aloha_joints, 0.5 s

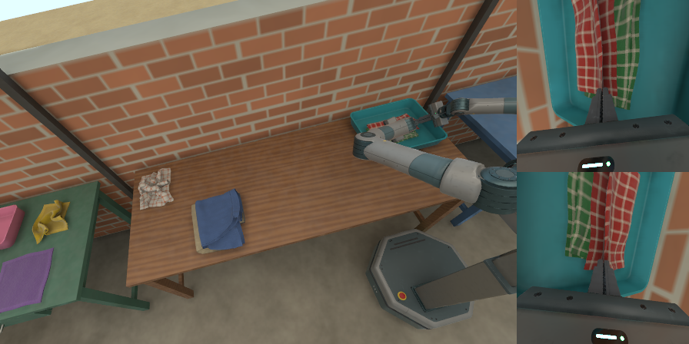R joints 60 35 -85 92 -141 55 -25, 730 -151 51, 52 17 -84, 85 1 53, 3. L joints 67 26 -98 94 -147 63 3, 709 88 52, 55 -7 -83, -83 -15 -54, 3. Torso joints 796. Base. Camera -113 903 1198, 56 -4 -83, -23 -97 -11
[1.173, 0.461, -1.708, 1.643, -2.571, 1.107, 0.053, 0.02, 1.051, 0.606, -1.484, 1.599, -2.461, 0.959, -0.429, 0.02, 0.796, 0.000, 0.000, 0.000]

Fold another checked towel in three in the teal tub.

[1.166, 0.485, -1.707, 1.730, -2.570, 1.159, 0.081, 0.28, 1.038, 0.643, -1.483, 1.692, -2.471, 1.009, -0.392, 0.28, 0.796, 0.000, 0.000, 0.000]
